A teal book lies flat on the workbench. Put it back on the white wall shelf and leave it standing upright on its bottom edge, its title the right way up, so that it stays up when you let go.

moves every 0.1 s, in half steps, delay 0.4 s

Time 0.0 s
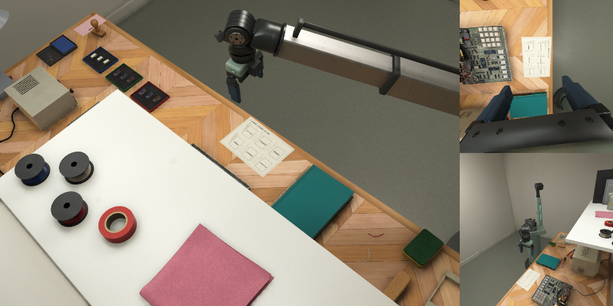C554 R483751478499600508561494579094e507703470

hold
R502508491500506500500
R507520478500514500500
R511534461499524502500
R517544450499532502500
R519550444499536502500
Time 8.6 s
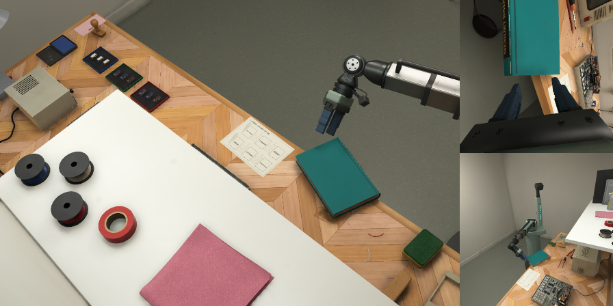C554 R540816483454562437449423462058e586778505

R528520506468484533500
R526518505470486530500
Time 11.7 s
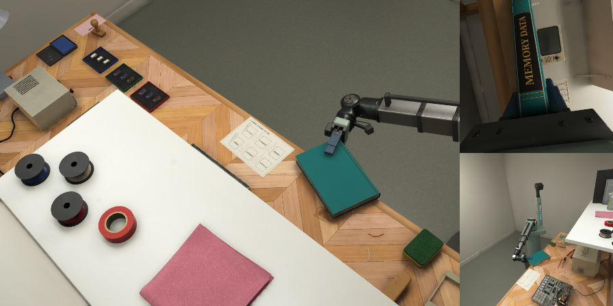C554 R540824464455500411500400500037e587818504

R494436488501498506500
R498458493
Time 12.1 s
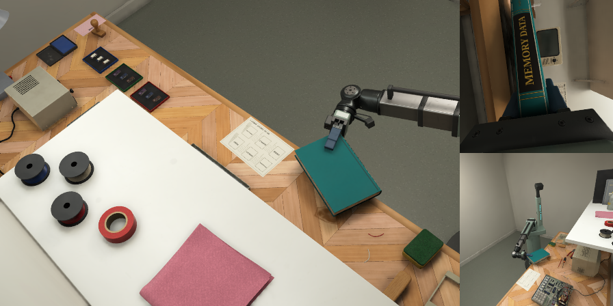C554 R539813462457505410503400492037e586807502

hold
R494470491499500504500
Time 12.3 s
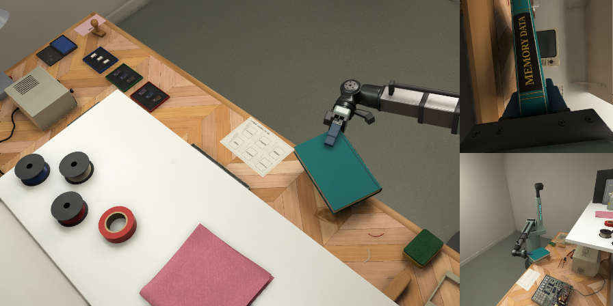C554 R539807461457507410505401490037e585800501

R490440483504500508500
R487414473506498509500
R484402471508496513500
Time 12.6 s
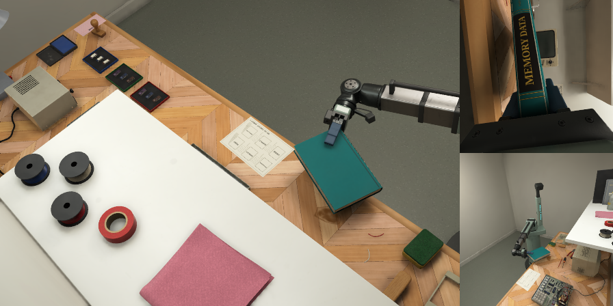C554 R539806461457507410506401490037e585799501

R482394467509496514500
R482390467514498515500
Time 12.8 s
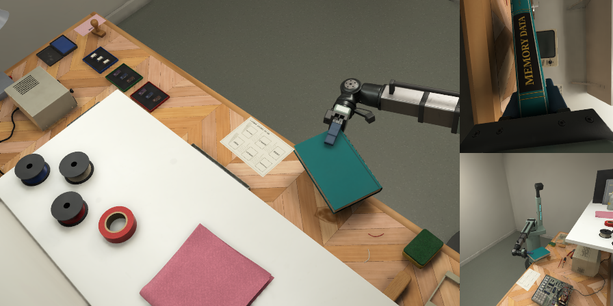C554 R538805460457507410507401489037e585797500

R482392467512498514500
R482388467511496516500
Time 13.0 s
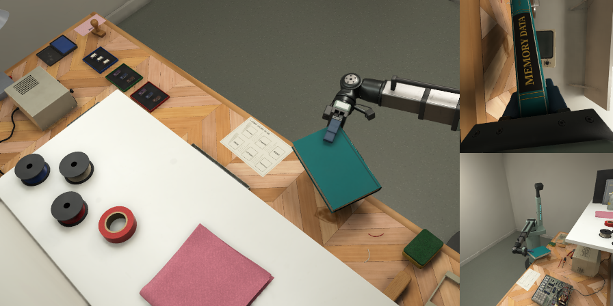C554 R537797458457510410510402484037e584789498

R481388466511496516500
R482388467511498516500
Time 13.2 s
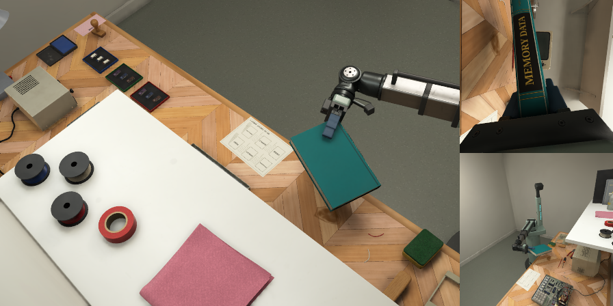C554 R535786454458513410516404479037e582779495

R482392467512498514500
R482388467512496514500
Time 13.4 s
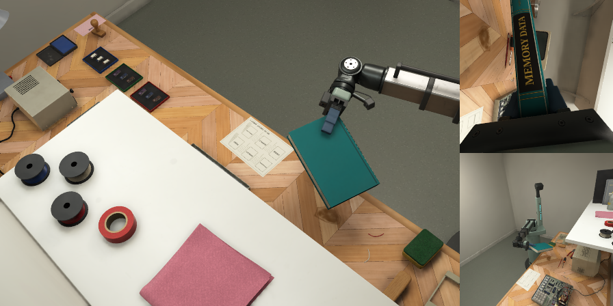C554 R533775451458517411520406472037e580767492

R481390468512496514500
R482390467511496516500
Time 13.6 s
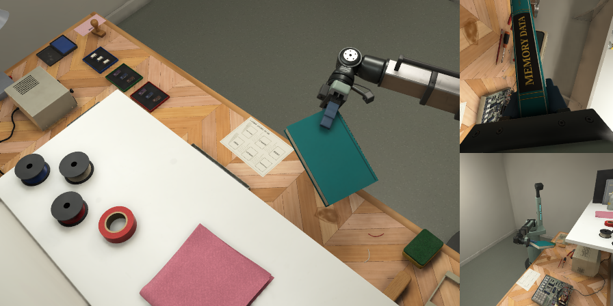C554 R531764447458520411526409467037e578756489

R481392468511498516500
R481390466512498514500
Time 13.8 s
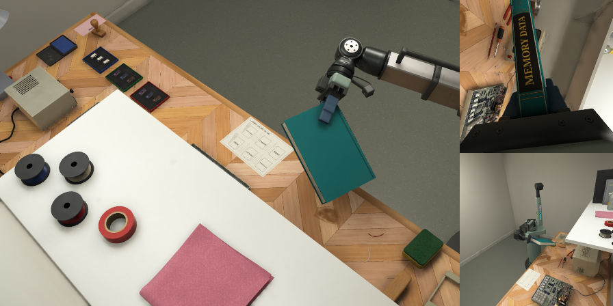C554 R530753444458524413531413461037e577745485

R481390468512498514500
R481392468512496514500
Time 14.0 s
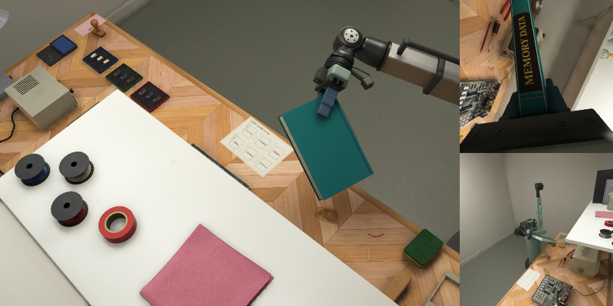C554 R528742440458528414536417456037e574734482

R479388467514496515500
R481392466514496515500
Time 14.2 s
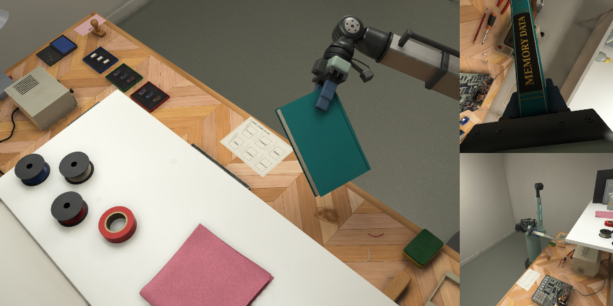C554 R526732437457531415541422452036e572723479

R482390464514496515500
R481390466514496515500
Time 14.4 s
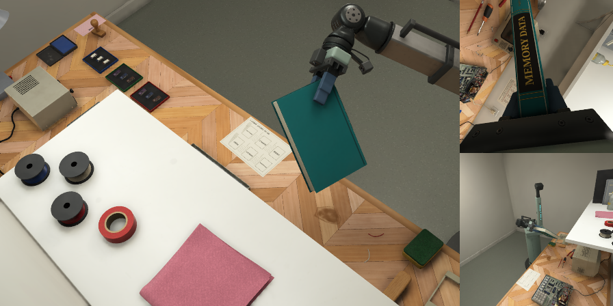C554 R524721434456534417544428447037e571712475

R478392466512498514500
R476390465512498517500
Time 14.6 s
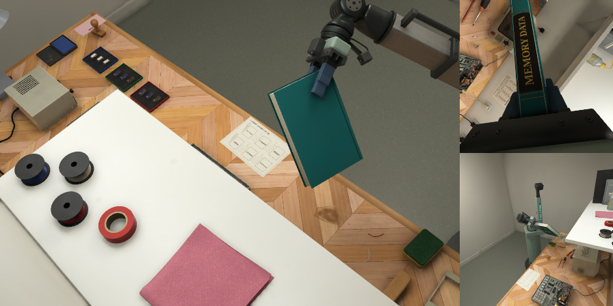C554 R522710431456538419549434443036e568700472

R477392463512496517500
R477390460515496516500
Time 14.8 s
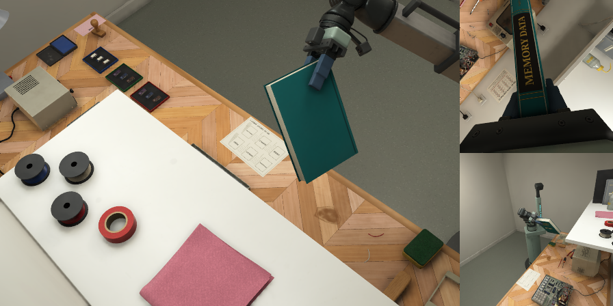C554 R520699427455541421553441439037e566688468

R474392458514496515500
R471396459514498515500
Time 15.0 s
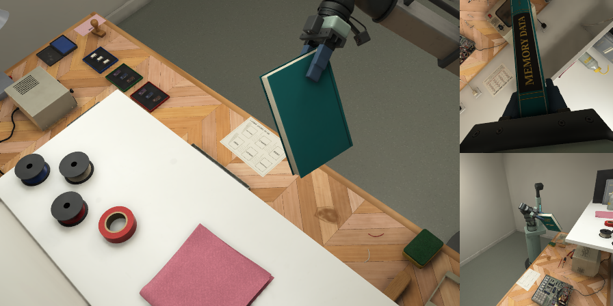C554 R517688423453543423556447436036e564677464

R469396455514496515500
R469400452515496514500
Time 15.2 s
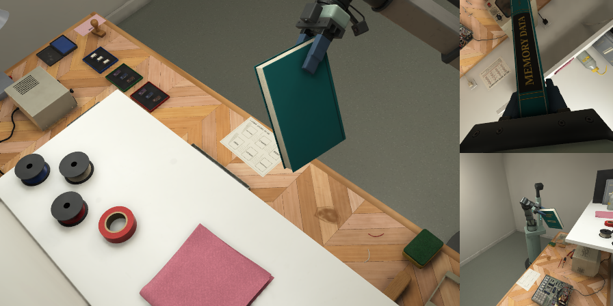C554 R515677420452545425560455434036e563666459

R464406448515496514500
R459408442515496514500
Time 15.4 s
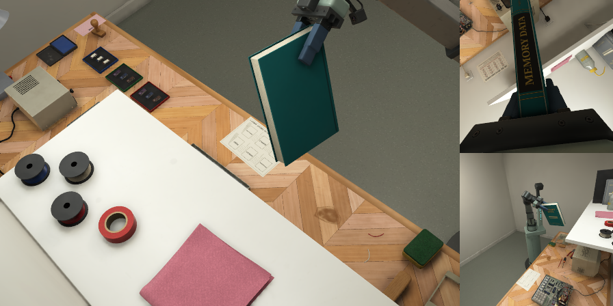C554 R512667415450548428563462432037e560655454

R454416438513496512500
R449424432513498512500
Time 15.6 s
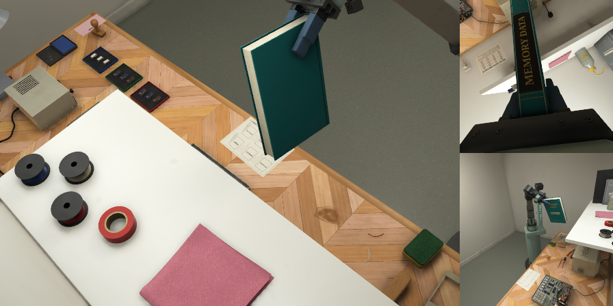C554 R509656411449550430565470430037e557644449

R443436425512498511500
R438446419511496508500
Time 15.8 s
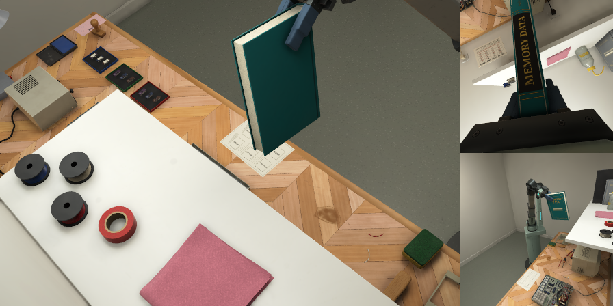C554 R505647405447553433567478429037e554634443

R435468419509496504500
R432480414509498504500
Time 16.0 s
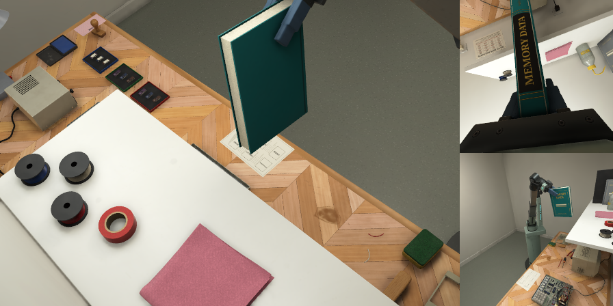C554 R501638399446554436569485429037e550624436

R433494413506500502500
R433504413506500499500
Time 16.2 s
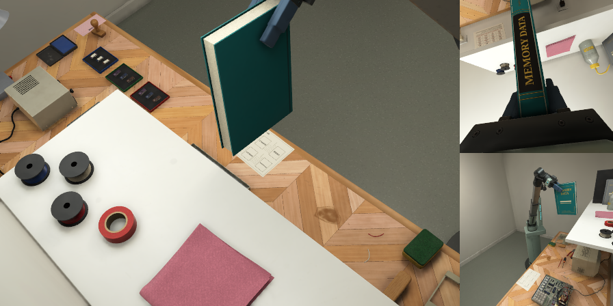C554 R495632391444556439570492429037e545617427

R437514421504500498500
R442518424504498498500
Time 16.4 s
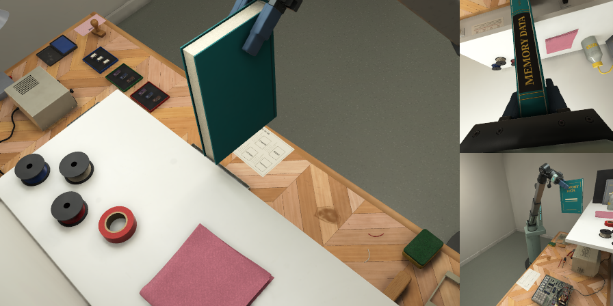C554 R488628383444558440571496430036e538612419

R451520436503500500500
R458516446503500500500
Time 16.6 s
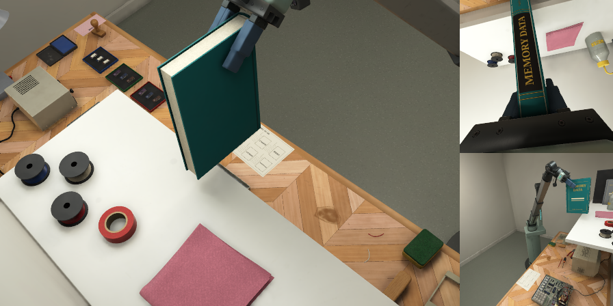C554 R481628374444560442571499430036e531610409

R470510460
R477508470500500500500
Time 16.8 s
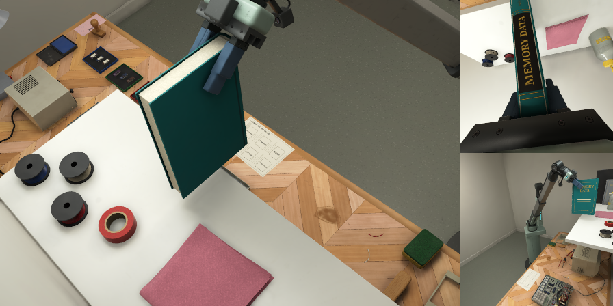C554 R474629365445562444571499430036e524611401

R489504484500500500500
hold
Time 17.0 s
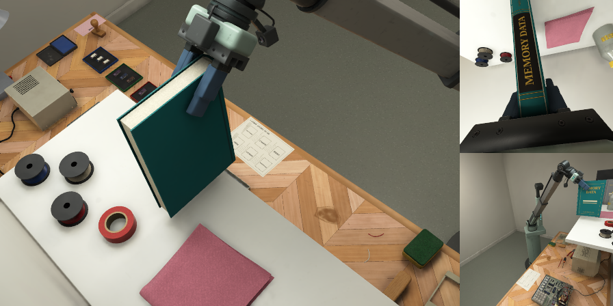C554 R468632358446563445571500430036e518612394

R502494501
hold
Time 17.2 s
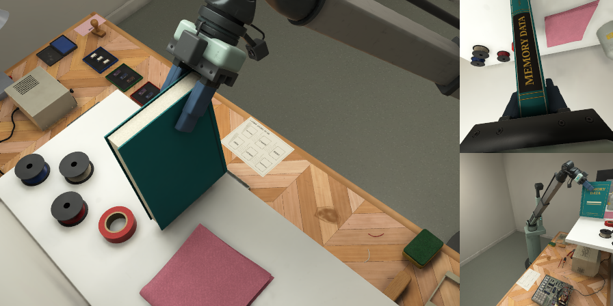C554 R465634353446564445571500430036e515613389

hold
hold
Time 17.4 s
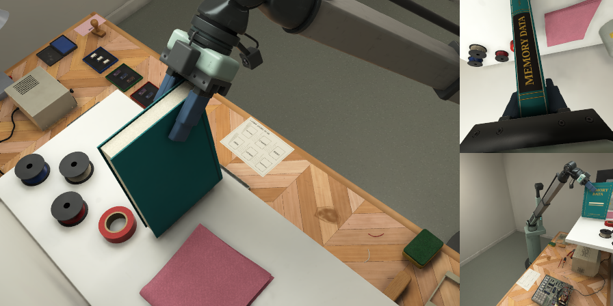C554 R463635351446564446571500430036e513614387

hold
hold
R502494501
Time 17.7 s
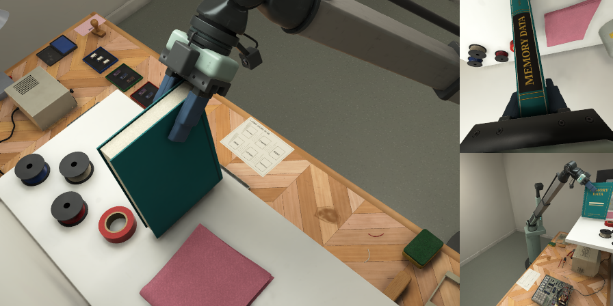C554 R463635351446564446571500430036e513613387

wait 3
R502498501
R502502501
R502506501
R502508501
R503508500
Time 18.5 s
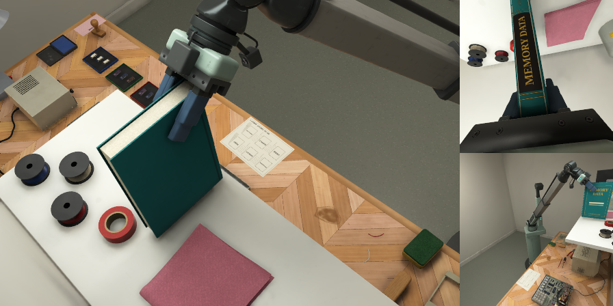C554 R463635351446564446571500430036e513613387

R503508500
R502508501
